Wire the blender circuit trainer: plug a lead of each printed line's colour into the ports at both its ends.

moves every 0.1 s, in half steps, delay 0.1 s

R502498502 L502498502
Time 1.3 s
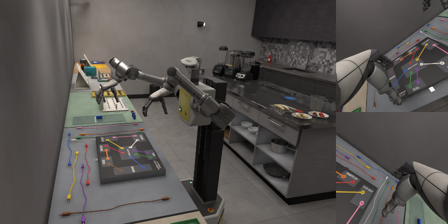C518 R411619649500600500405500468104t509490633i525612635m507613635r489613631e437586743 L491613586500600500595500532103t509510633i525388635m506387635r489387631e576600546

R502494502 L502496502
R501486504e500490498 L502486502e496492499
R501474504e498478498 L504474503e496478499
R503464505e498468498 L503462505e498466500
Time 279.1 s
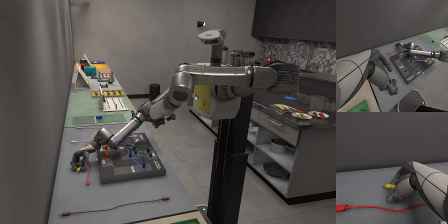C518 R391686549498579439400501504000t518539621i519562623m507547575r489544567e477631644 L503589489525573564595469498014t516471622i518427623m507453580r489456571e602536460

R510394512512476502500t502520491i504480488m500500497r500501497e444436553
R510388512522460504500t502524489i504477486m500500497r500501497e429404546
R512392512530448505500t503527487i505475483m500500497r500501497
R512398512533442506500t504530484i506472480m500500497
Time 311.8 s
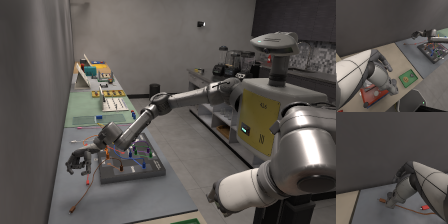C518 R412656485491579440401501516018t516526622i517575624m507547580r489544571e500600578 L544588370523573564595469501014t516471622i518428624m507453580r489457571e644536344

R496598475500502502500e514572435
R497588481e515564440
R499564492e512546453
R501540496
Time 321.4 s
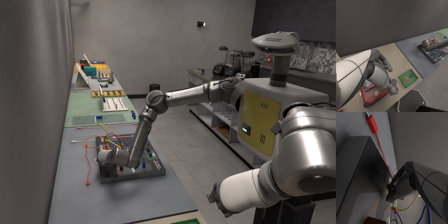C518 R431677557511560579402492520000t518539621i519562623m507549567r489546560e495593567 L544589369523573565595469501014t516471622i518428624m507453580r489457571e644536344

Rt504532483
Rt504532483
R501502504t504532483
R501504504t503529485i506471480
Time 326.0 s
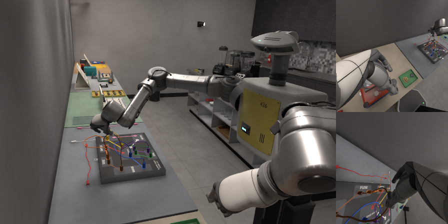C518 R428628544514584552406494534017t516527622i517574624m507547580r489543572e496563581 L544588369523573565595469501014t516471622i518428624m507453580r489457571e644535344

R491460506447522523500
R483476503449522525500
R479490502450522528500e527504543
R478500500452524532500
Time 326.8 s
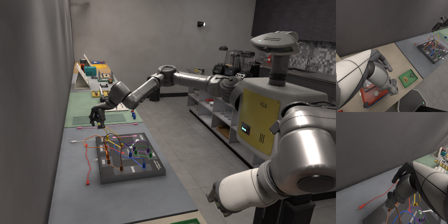C518 R418621541476594477427498569017t516527622i517574624m507547580r489543572e509566603 L544588370523573565595469501014t516471622i518428624m507453580r489457571e644535344

R481508494466518532500
R487506496475514526500e507528507
R494502499485510518500 Le494504499
hold
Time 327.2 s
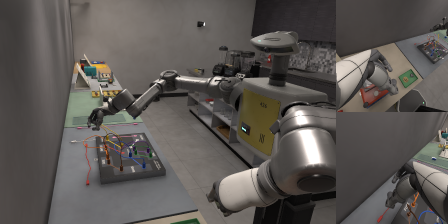C518 R413622539454580462436500577017t516527622i517574624m507547580r489543572e511571606 L544589370523573564595469501014t516471622i518428624m507453580r489457571e644537344

hold
hold
R502500500
hold
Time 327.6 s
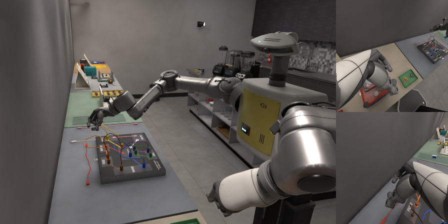C518 R413622539452579461437500578017t516527622i517574624m507547580r489543572e511571606 L544588370523573564595469501014t516471622i518428624m507453580r489457571e644536344

hold
hold
R502498500
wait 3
B499498500
R504500501 B498493501
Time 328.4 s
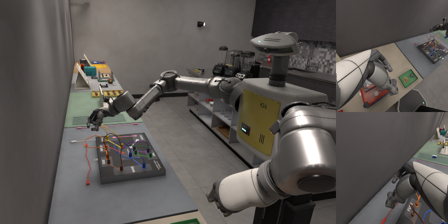C518 R413622539452579462437500578017t516527622i517574624m507547580r489543572e511571605 L544588370523573565595469501014t516471622i518428624m507453580r489457571e644536344

B497486503
B495479505
B493472506
R501500508 B491466506
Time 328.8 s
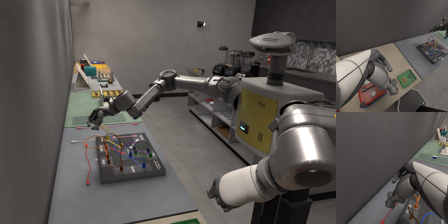C518 R412622543452579461436500577017t516527622i517574624m507547580r489543572e510571610 L545589375522573565595469502014t516471622i518428624m507453580r489457571e645536349

B490461507
R502498502 B489456509
B488451510
B487446511
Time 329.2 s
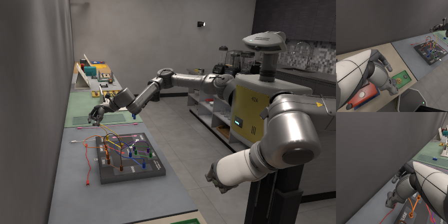C518 R410622556453579460435500576017t516527622i517574624m507547580r489543572e506571624 L546588391521573565595469504014t516471622i518428624m507453580r489457571e647536366

B486443511
B485438512
B484434513
B483432514
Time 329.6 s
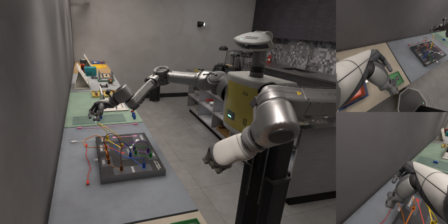C518 R405622574455579458432500573017t516527622i517574624m507547580r489543572e499571645 L547589414519573566595469508014t516471622i518428624m507453580r489457571e649536392

B482431514
B482429514
B483428514
B483427514
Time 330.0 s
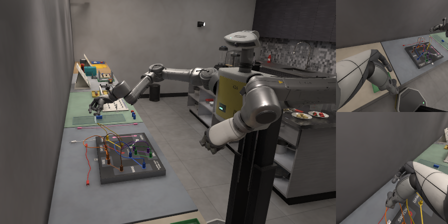C518 R399622596456579457429500571017t516527622i517574624m507547580r489543572e491571670 L548588442516573567594469512014t516471622i518428624m507453580r489457571e651536423

B482427514
B482428514
B483430514
B484433513
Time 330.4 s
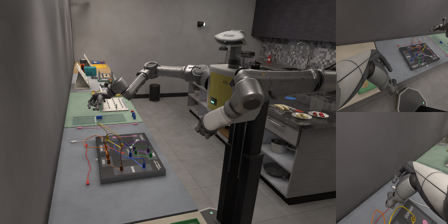C518 R392622618458579455426500567017t516527622i517574624m507547580r489543572e480571696 L547588471513573567594469516014t516471622i518428624m507453580r489457571e650536456

B484435513
B484437513
B485442512
B487446510
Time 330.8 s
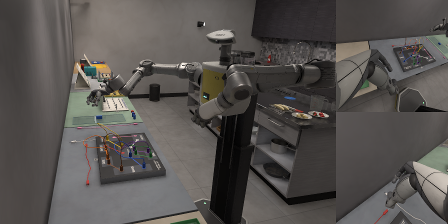C518 R385622637460579453424500565017t516527622i517574624m507547580r489543572e470571718 L545588496510573568593469519014t516471622i518428624m507453580r489457571e649536486

B488450509
B489455509
B490461508
B492467507
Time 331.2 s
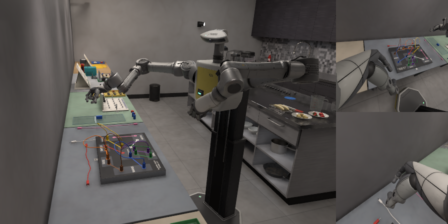C518 R379622652462579452422500562017t516527622i517574624m507547580r489543572e461571736 L543588515509573568592469522014t516471622i518428624m507453580r489457571e647536509

B493473505
B495479504
B496485503
B498492502
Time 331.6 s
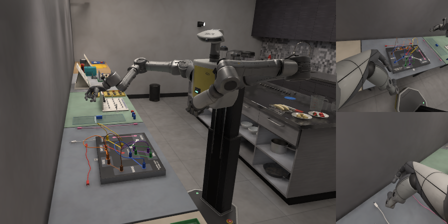C518 R376622659462579451421500561017t516527622i517574624m507547580r489543572e456571746 L542588525508573568592469523014t516471622i518428624m507453580r489457571e646536521

hold
hold
hold
hold
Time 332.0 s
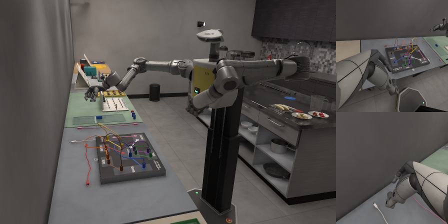C518 R375622660462579451421500561017t516527622i517574624m507547580r489543572e455571747 L542588525507573568592469523014t516471622i518428624m507453580r489457571e646536524

hold
hold
R493518493
R485538479
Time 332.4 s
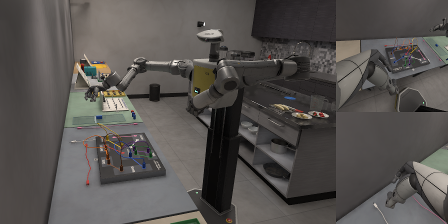C518 R375622660462579451421500561017t516527622i517574624m507547580r489543572e455571747 L542588526507573568592469523014t516471622i518428624m507453580r489457571e646536524

R475566467
R470584462e482558442
R467600459e485568434
R467606457e489572427
